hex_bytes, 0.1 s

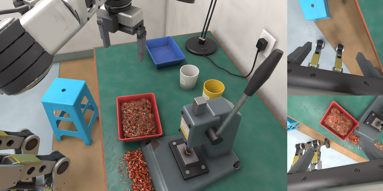R -68 355 502, 0 100 0, 84 0 -55, 110. L -416 423 755, 0 100 0, 84 0 -55, 110. Camera 688, -2 74 68, 100 3 0

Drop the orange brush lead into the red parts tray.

8018007FF8008028000008008008018008007FF000
